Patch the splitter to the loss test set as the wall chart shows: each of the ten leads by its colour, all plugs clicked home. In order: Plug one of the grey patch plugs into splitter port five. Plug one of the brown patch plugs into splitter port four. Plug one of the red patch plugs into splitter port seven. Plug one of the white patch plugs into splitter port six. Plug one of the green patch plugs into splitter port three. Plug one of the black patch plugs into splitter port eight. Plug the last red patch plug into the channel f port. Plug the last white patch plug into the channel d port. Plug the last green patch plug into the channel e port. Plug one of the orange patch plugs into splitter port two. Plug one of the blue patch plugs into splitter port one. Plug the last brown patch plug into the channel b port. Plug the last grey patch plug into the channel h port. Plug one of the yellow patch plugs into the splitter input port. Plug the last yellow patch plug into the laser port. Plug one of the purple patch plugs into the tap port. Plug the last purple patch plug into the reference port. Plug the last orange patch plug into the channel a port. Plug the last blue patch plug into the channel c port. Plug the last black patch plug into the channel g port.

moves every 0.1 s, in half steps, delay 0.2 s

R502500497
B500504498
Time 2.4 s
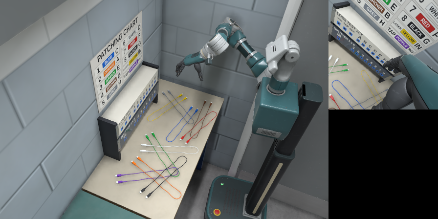C546 R542738533501600500404501529096t515488623i521606624m504606625r487607622l472604602e595712600

B499515494
B498531488
R500498488 B497545482
B496555478
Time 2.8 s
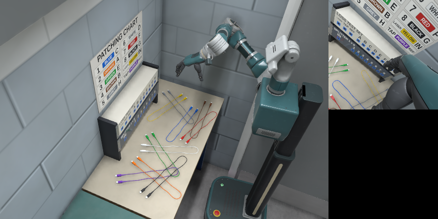C546 R541738530501600499405501531096t515488623i521606624m504606625r487607622l472604602e595712595

B496559477
B496559477
B497553478
B497544482
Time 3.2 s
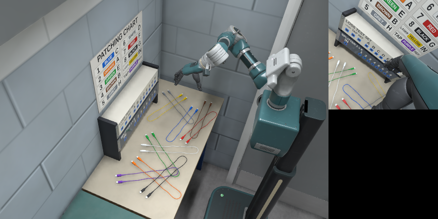C546 R538738511501600500407501537096t515488623i521606624m504606625r487607622l472604602e596712574

B498531487
B499516493
hold
hold
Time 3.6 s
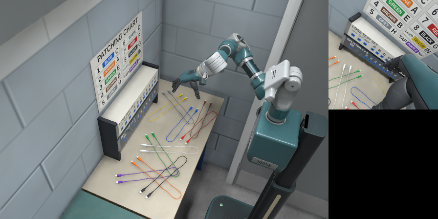C546 R535738502501600500409501541096t515488623i521606624m504606625r487607622l472604602e597713563

hold
hold
hold
hold
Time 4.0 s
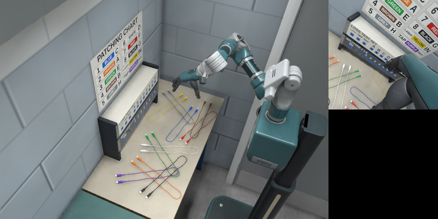C546 R536738504501600499409501541096t515488623i521606624m504606625r487607622l472604602e597713563

hold
hold
hold
hold
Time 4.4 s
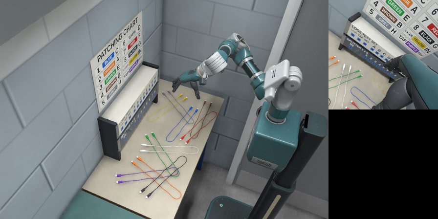C546 R536738503501600500409501541096t515488623i521606624m504606625r487607622l472604602e597712563

hold
Ri499500500m500491500r500498500
Ri497500500m500470494r500475500l501490505
Ri495500500m501447474r501445484l504460505
Ri495500500m502450453r502441459l507438483
Rm502471457r502462446l506448456
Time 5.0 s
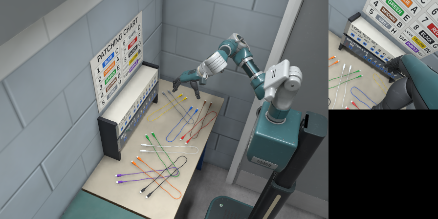C546 R536738503501600500409501541096t515488623i520606624m504594625r487599622l472602603e597712563

Rr501488462l503476456
Rl500498474
Rm500499498l500501494
Rr501500499l501500498
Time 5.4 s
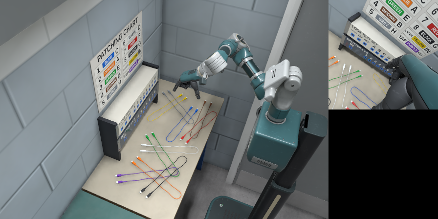C546 R536738503501600500409501541072t515488623i515605624m506544575r489540568l479538565e597712563

Rl501500498
hold
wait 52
R502510513499508502500t500502501i500494502e518498509
R500522531496518502500t500507502i500487502e535496516
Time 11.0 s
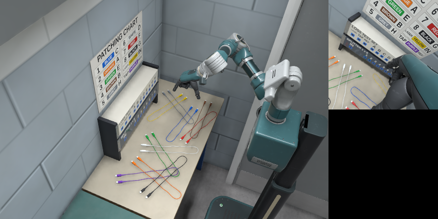C546 R536738503501600500409501541072t515488623i515605624m506543574r490540566l479539560e597712563

R502538550494530506500t500512501i500484498e541512525
R501550564493538508500t500513501i500488496
R500558573492542509500i500491489
R501562575492542509500i501489485
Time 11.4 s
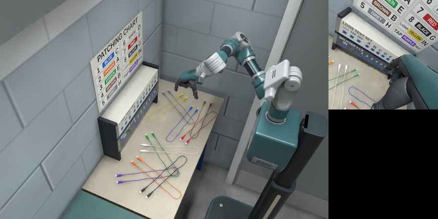C546 R536744511498600496416500555056t515496624i515589624m506543574r490540566l479539560e604715567

R501562575494544510500i501490487
R501562575496544511500t500500497i501490493
R501562575496544511500t500505493i501491498
R501562575496544511500t500510486i501489500
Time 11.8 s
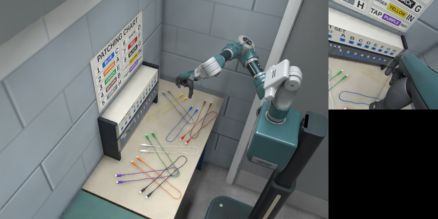C546 R535756526490599493435499576042t515504625i516577609m506543574r490540566l479539560e611722572

R501562575498544511500t501511484i501495500
R501562575500544512500t501510488i501495500
R500560577500544512500t501509494
R500562577500544512500t501510498
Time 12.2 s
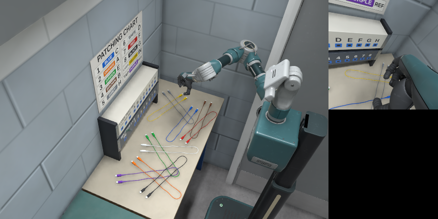C546 R535769543480598494463498593026t516514612i517566608m506543574r490540566l479539560e617730575

R501562575502544513500t501511499e514524504
R501562575502544513500t500502499i500497499
R499558574504544512500t500504498i501491496m500500498r500500498l500501498
R498560576504544512500t500501500i499500500m500500501r499500500l500501500
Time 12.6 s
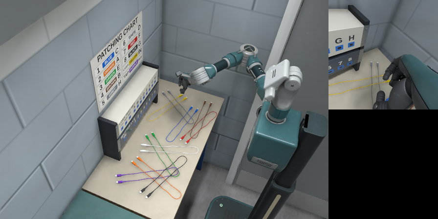C546 R535783560471596502494496600013t517526606i518564608m506543574r490540566l479539560e621737576

R498562576504544512500t501503501m500500501
R501562575505544510500i499505502r500500501l500500501
R499562574507544511500
R499562574508544510500t500501500
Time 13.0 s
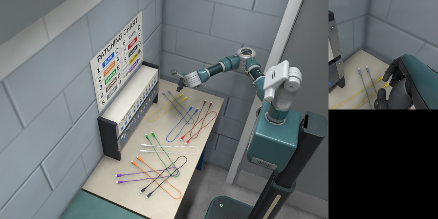C546 R534798580466592517531495595009t517529606i518562607m506543574r490540566l479540560e619744576

R498560576508544510500
R498560576509544508500
R499562574509544508500
R501562571510542506500
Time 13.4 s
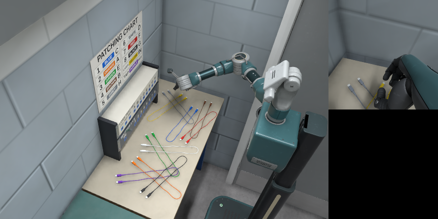C546 R534809595467589531557493582008t518530607i518563608m506543574r490540566l479539560e614749574

R501568557509532505500
R500570535507522504500
R501560514
R501542503
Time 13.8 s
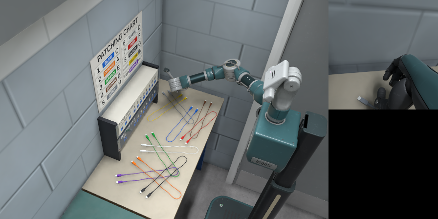C546 R534826612475585546580491560008t518531607i518563608m506543574r490540566l479539560e602759568

R501520498500500500500
R502506497
hold
hold
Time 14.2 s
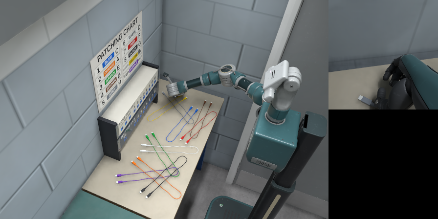C546 R534833613476584548581491557008t518531607i518563608m506543574r490540566l479539560e600763566

hold
hold
R500496496
hold
R500496496
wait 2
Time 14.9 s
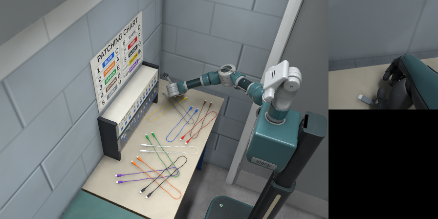C546 R534833613476584548581491557008t518531607i518563608m506543574r490540566l479539560e600762566

hold
R478510498499502502500
R453524500495506504500
R453532497
R472530497498504503500
